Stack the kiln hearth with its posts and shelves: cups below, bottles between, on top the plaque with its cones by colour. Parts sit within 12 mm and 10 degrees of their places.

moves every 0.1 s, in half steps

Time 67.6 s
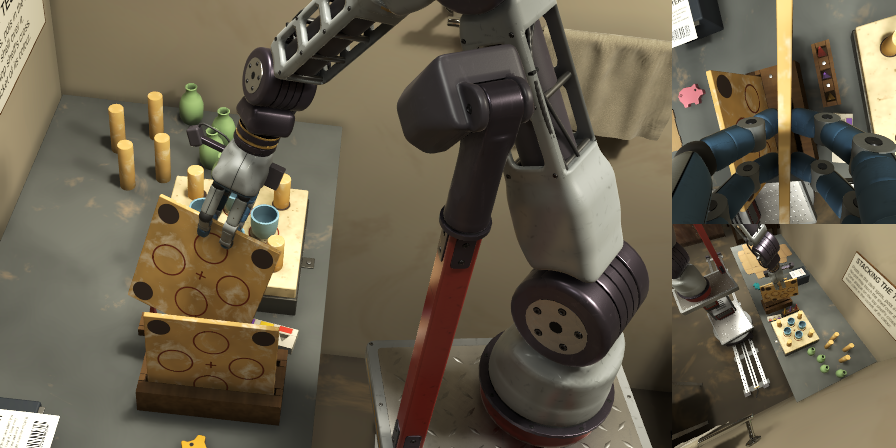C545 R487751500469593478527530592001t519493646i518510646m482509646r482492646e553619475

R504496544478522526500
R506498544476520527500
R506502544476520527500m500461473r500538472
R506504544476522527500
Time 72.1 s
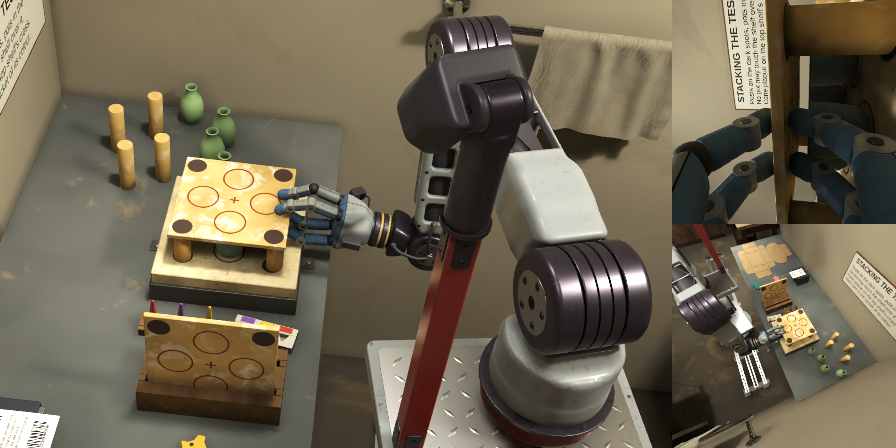C545 R510787549401487508487599501006t519488647i518510645m482510646r482488647e571701546

Rt500501499i500501500m500501500r500501499
Rt500497500i500505500m500505500r500497499
Rt500495499i500507500m500506500r500495499
Rt500495499i500506501r500495499
Rt500498500r500497500
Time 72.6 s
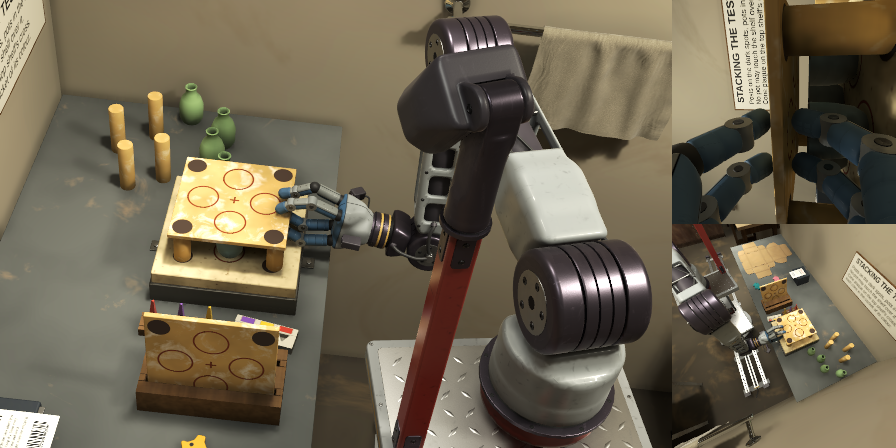C545 R510787549401487508487599501014t519484646i518514645m482514646r482484646e571701546

Ri500505502m500504501r500499500
R506502499i500506502
R522502498m500505501
R540502497i500507503m500505502
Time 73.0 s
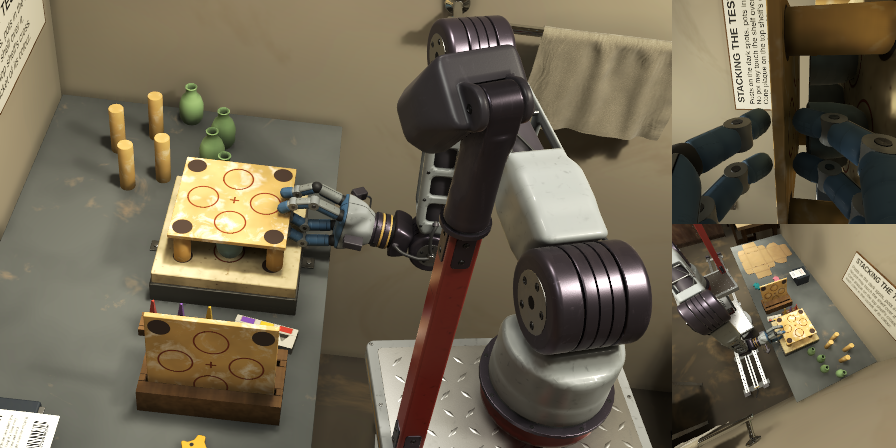C545 R511787549401487509487599501015t519483647i518514645m482514646r482483646e573701546

R554502496i500507502m500505502
R550496497500500498500i500506502m500502501
R533486500499500494500i500499500m500499500
R511474502499500486500i500496499m500498499
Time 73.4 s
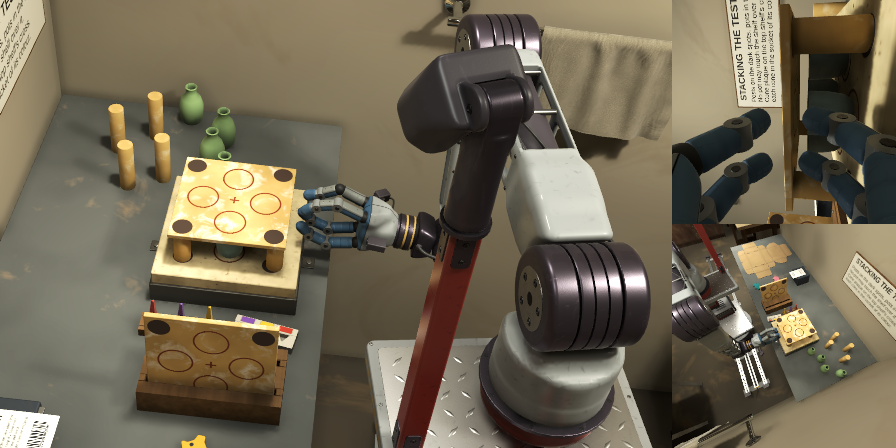C545 R521786549401489509489599500022t519483647i518521648m482518647r482483646e582699548

R497466507499498474500
R491460508498498466500t500497500i500500499m500502499r500497500
R488462510497498460500t500493500i500505500m500506500r500494501
R488466510497500460500t500491500i500509500m500509500r500491500
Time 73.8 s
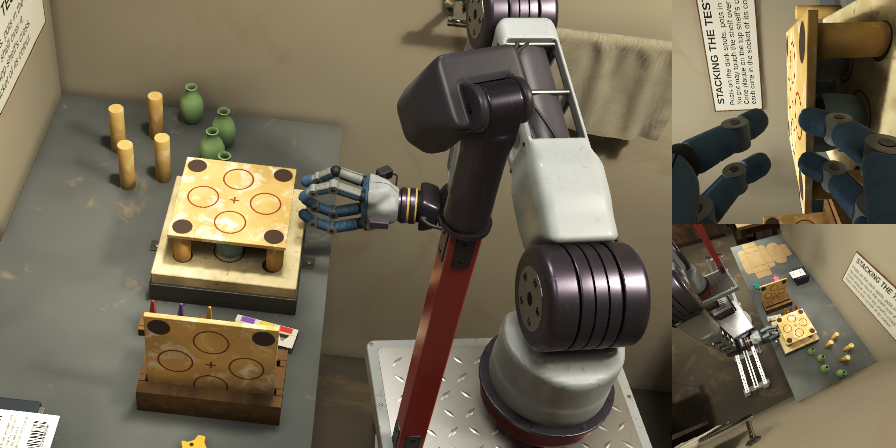C545 R520780550401506508506600499021t519482647i518518647m482518646r482482646e582678543

R488468510497500460500t500490500i500511500m500511500r500489500
R487472508497500460500t500491500i500510500m500510500r500490500
R487474508498498458500
R487476508498498458500
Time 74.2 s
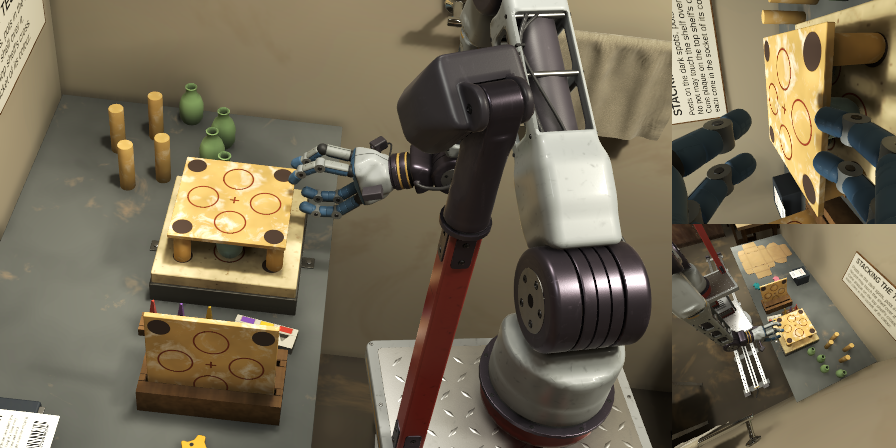C545 R518774552408538507538593497046t519469647i518531647m482531646r482469647e578657533

R485478509497500460500
R486482511497500460500
R486486511497498460500
R485488509499498460500
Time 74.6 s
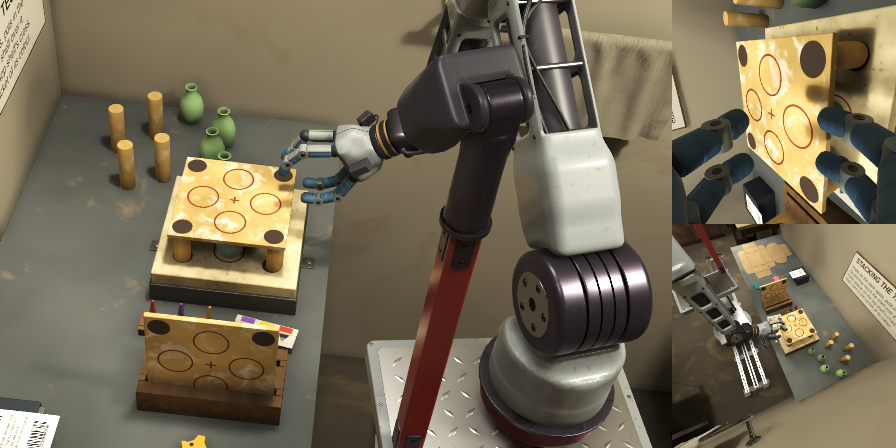C545 R515771554422562505562578495048t519468647i518532647m482532646r482468647e573643521

R485492509499500460500
R485494509499500460500
R485498509497500460500
R485500509497500460500
